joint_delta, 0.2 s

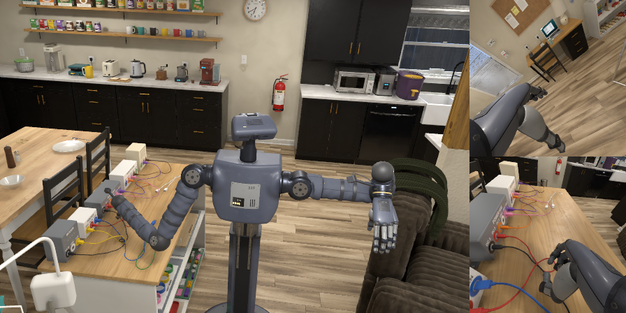R joints 22 21 114 99 -60 -77 89, -118 -666 76, -14 -43 -89, -90 43 -7, 8, tips 17 31 106, 18 64 108, 7 44 74, -10 40 66, -21 39 60. L joints 8 88 34 111 90 -95 20, 410 452 472, 0 0 -100, -100 0 0, 96, tips 15 12 123, 21 -106 124, 4 -106 125, -13 -107 122, -28 -104 102. Torso joints 802. Base. Camera 1430 78 1198, -90 -9 -42, -11 99 4

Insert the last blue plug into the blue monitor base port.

R533514512493397432613501t500500500i500500500m500500500r500500500l501500500 B500500500
